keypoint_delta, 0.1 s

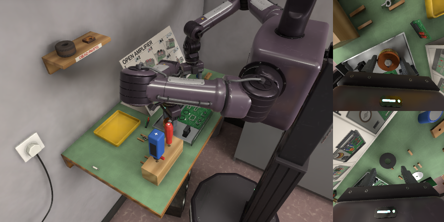R 130 754 996, 6 98 -17, 95 0 32, 72. L 10 775 735, 0 100 0, -48 0 88, 66. Base. Camera 804, 0 69 72, 100 1 0

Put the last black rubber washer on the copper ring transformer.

R497517512496500495505500498 L495480498501499507500499491 B500500500
